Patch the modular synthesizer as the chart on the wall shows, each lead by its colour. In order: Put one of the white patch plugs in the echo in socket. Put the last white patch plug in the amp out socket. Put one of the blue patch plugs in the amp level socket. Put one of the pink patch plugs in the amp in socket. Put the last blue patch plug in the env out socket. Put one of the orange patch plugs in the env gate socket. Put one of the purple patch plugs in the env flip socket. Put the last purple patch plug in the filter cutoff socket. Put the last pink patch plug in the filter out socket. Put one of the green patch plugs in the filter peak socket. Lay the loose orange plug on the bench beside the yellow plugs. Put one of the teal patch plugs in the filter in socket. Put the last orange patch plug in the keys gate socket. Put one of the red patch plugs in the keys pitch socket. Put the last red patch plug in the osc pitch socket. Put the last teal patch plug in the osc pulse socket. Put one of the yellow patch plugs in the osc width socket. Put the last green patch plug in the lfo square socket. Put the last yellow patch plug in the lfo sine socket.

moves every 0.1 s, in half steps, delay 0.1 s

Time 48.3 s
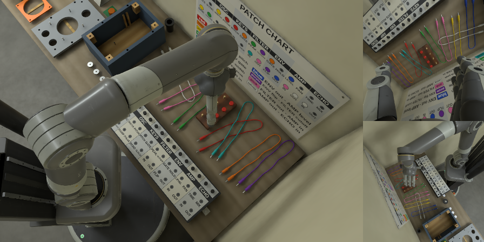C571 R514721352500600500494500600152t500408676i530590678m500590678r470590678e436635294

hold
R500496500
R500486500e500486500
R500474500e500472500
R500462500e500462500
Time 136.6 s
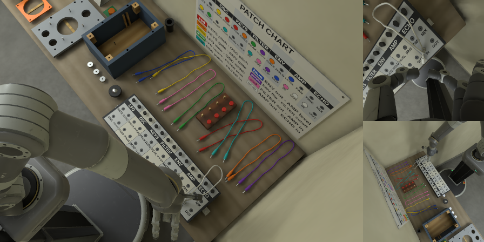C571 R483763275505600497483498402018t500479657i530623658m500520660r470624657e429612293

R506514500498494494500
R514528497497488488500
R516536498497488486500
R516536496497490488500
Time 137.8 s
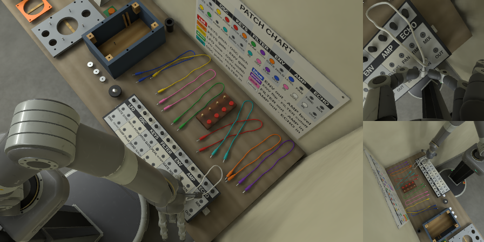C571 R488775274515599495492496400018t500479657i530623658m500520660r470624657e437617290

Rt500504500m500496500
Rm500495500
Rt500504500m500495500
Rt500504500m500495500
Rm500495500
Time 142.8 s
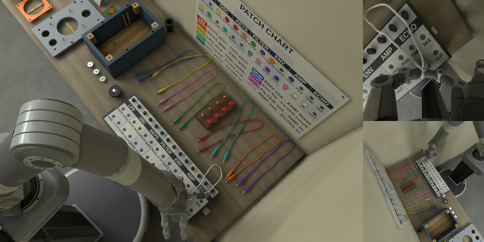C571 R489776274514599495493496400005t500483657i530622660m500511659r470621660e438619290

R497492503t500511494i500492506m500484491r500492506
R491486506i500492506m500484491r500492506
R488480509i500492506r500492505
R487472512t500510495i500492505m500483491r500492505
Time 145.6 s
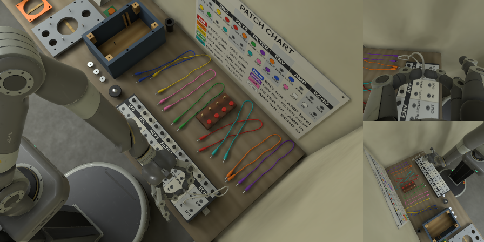C571 R492752280560558445429508430003t500485657i530594676m500511659r470595676e418616322

R477548496464524486500e541610587
R489560494
R497556493
R501546493500500500500
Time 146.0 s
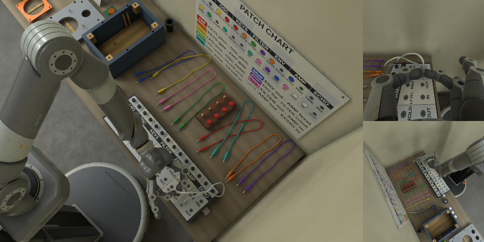C571 R488762279556541428420501439003t500485657i530594676m500511659r470595676e425637342

R504532494
hold
R500502500500500500500
hold
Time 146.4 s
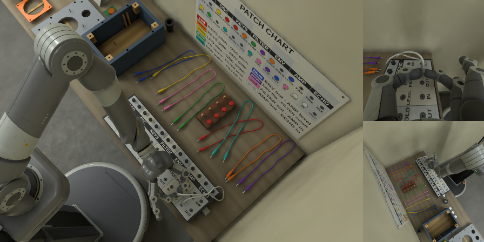C571 R489767278556541427420501440003t500485657i530594676m500511659r470595676e428645345

hold
R500510504496500500500
R498520505493500499500
R497520503
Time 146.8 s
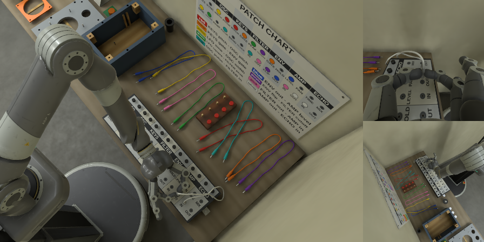C571 R489768278556540427420500440003t500485657i530594676m500511659r470595676e428646346

R500516500
R503514497
R503512497
R502508499
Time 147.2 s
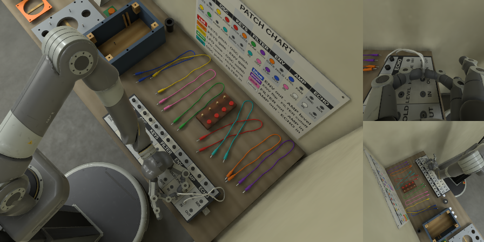C571 R489773278556538426420500440003t500485657i530594676m500511659r470595676e429652349

R500506500
hold
R501506502
R501506502
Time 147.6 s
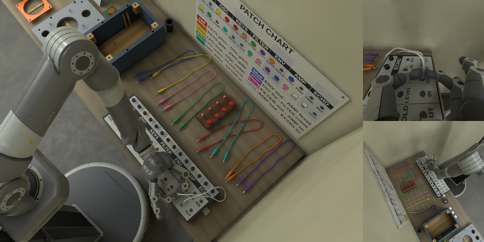C571 R489773278556538426420500440003t500485657i530594676m500511659r470595676e429653349

R502506499
R500506500
R501506502
R501508502
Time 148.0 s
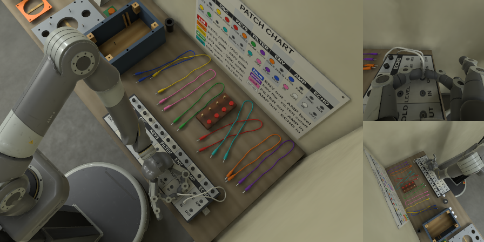C571 R489774278556538426420500440003t500485657i530594676m500511659r470595676e429653349

hold
R501508502
R502510499
R500510500
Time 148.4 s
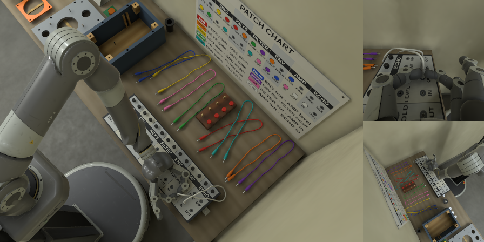C571 R489774278556538426420500440003t500485657i530594676m500511659r470595676e429654350

R501510502
hold
R500510500
hold
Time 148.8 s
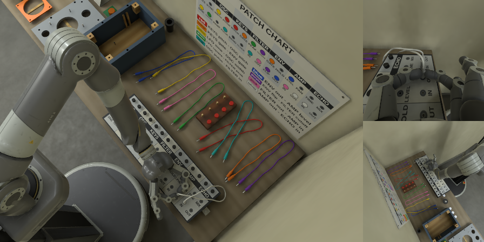C571 R489775278556538426420500440003t500485657i530594676m500511659r470595676e429654350

hold
R500512500
R500514500
R501514502
R500510500
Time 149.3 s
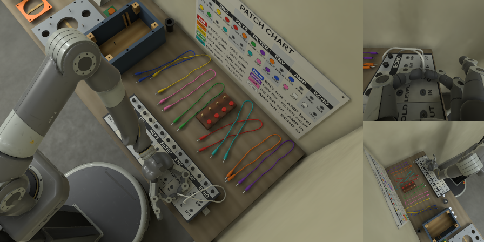C571 R489776278556538426420500440003t500485657i530594676m500511659r470595676e429655350

R500512500
hold
R500514500
hold
R500510500
R500506500
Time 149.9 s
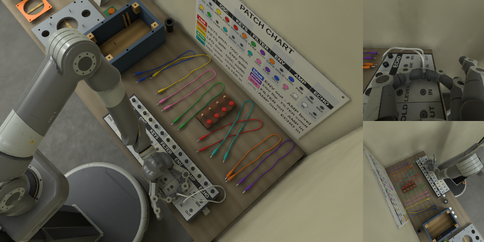C571 R489776278556538426420500440003t500485657i530594676m500511659r470595676e430656350

hold
hold
R500500500
hold
hold
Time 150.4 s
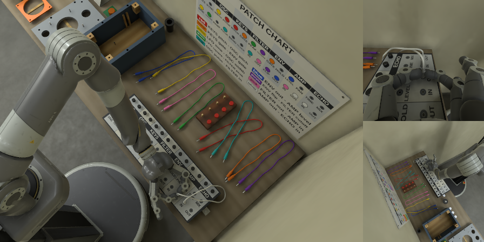C571 R489776278556538426420500440003t500485657i530594676m500511659r470595676e429655350

hold
R500500500
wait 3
Rt500512493m500479487
Rt500504498m500493497
Rt500499500m500501500
Rt500498500m500502500
Rt500497500m500503500
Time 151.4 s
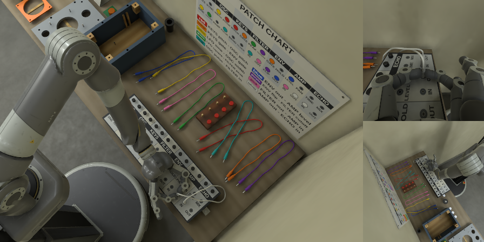C571 R488775279556538426420500440005t500484658i530594676m500512660r470595676e429655350

Rt500496500i500502499m500504500r500502499
Rt500491500i500515492m500510500r500515492
Rt500493500i500520489m500508500r500517491
Rt500496500i500517490m500505500r500516490
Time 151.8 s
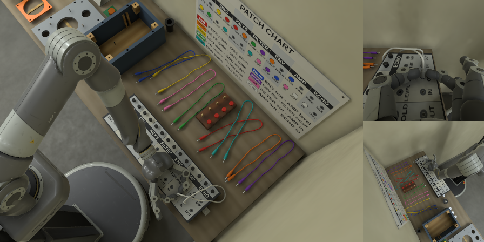C571 R489775279556538426420500440015t500479658i530599674m500518660r470599674e429655350

Ri500514490m500501500r500514490
R497498503i500511491r500512490
R491494514i500508493r500509493
R483482526i500505496
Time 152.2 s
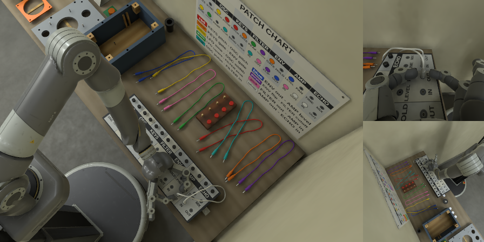C571 R488775279556538426420500440024t500475657i530620661m500522660r470619662e429655350

R479460534r500503498
R481440540
R486426551504498500500
R492424561515496500500r500501499
